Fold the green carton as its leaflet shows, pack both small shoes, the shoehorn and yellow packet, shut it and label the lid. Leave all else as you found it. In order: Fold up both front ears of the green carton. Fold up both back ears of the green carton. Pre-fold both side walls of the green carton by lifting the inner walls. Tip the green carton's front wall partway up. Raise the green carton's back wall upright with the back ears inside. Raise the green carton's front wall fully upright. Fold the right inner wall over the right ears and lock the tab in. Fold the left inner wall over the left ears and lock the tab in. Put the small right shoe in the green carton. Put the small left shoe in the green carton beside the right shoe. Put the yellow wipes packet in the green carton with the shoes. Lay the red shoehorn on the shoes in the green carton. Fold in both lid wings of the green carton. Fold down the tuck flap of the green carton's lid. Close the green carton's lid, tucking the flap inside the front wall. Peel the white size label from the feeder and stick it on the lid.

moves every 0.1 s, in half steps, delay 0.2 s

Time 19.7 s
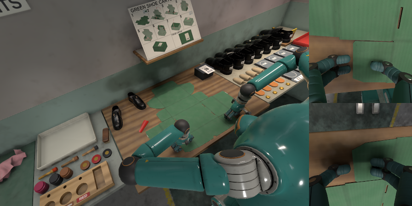C544 R594703413486599504413490451037t500472629i512527630m488527631e668616429 L510704369504599514588490546038t500528630i512473631m488474629e459630307

R478478489i500501501 L520478511m500499502
R482460492t500501501 L515460511i500501499
R478446489500500504500 L520446511503500497500
R474440485497500508500t500506499 L527440513505502491500i500505498m500505499
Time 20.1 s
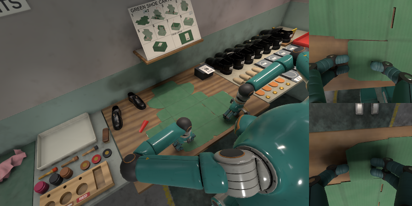C544 R591700412486599504413490452043t500467631i512527631m488527631e666615430 L513700370504599514588490547042t500528630i512469632m488469632e459630310

R466442481493498514500t500508497 L535444518507502486500m500508498e499474513
R459448478490498517500t500510497 L541450522508502484500i500501500m500512497
R450460473489496520500t500511496 L549458525511502480500m500516496
R445472471488496524500t500511498e493498503 L554470527514502475500m500519496
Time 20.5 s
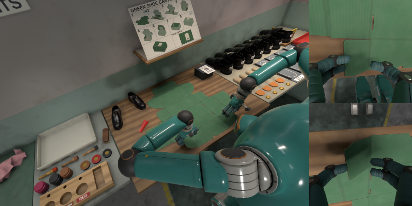C544 R585687409479598500414482452043t500466630i512527631m488527631e666609430 L519688373511598517587482545044t500528630i512473630m488461633e458624313

R444488469485496526500t500508500 L560488531515502472500m500518498
R447500470485498526500 L560504530513502473500i500498501m500511501
R450516473488498522500t500499503 L554520527512502478500
R455532475491498519500t500496504 L547532524511502480500m500499504
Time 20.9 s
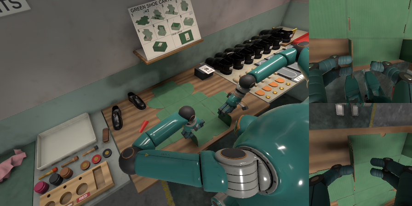C544 R574683402463593491420464452030t500480626i512527631m488527631e664611431 L531684380527593525584464541033t500528630i512475630m488482626e459627315

R464544480495498513500t500496503 L536544520507500486500m500496504
R475552486t500495502 L525552514m500494503
R492548497504502494500t500495502 L509548505497500508500m500493502
R508540503509502481500t500495501 L494540496491498519500m500493502
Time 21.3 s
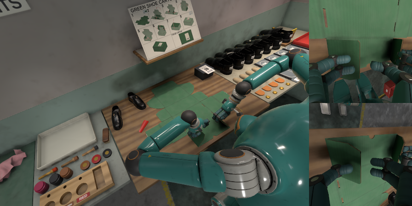C544 R566692398455588486424454453034t500476629i512527631m488527631e660621431 L539692384536588530580454539034t500528630i512473631m488481630e462637317

R516530508515504472500 L486530493487496527500m500493502
R515526509516504470500 L484526492484496530500m500494501
R509524507516504472500t500499500 L490524496484496530500m500494501
R503524501515502474500i500498499 L498524501486496525500
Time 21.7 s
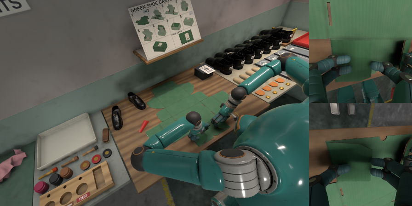C544 R568699399471596495417472452039t500472630i512529631m488527631e651623433 L536700383519596522586473543038t500528630i512473631m488474631e466639324

R500516500508502484500 L503516501492498516500m500499500
Ri500496499 L500508500
Ri500496500
R503510501500500500500t500501500i500498500m500499500
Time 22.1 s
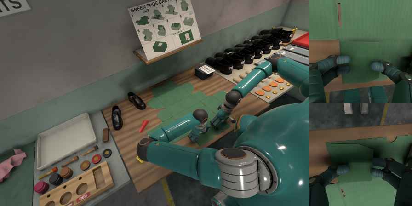C544 R568701400483598502413486452040t500471629i512530630m488527630e642624433 L536702382507599516588487546038t500528629i512473631m488473629e470640332

Rt500503499i500497499m500497499e498498501
Lm500498502
R503508501i500497500 Lm500498503
R504500500 L500498500
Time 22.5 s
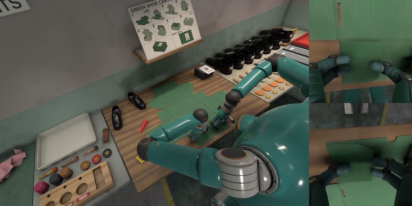C544 R568701400483598503414486452037t500473628i512530629m488525630e641623433 L536703382507599516588487546038t500528629i512473631m488473629e470640332

R506470504501500497500 L497468497500500500500
R509434505t500498501i500497501m500503501 L494432496498500501500
R509404505501500497500i500497501 L491404495499500503500m500500499e486436512
R509398507501500497500t500498501i500499501 L487398495499500503500m500501499
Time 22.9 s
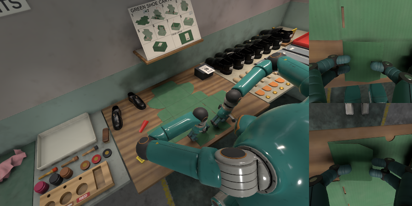C544 R569695401484599503413487452035t500474628i512528630m488524629e643618434 L535695382506599515588488546039t500528630i512473631m488472632e469636333

R512412530501500497500t500499501 L467414505499500503500
R519436557501500497500 L443438515m500501499
R521466582 L421464528498500501500
R519486598 L406486539
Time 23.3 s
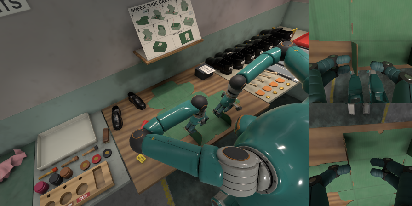C544 R573676407486599504413489452038t500472629i512527631m488527630e649605434 L528677383504599515588489547038t500528630i512473631m488472631e465623331

R509500607 L406500551
R495504610e510498498 L412504564
R481510607e486504502 L423508575
R471512603e470512506 L430510583
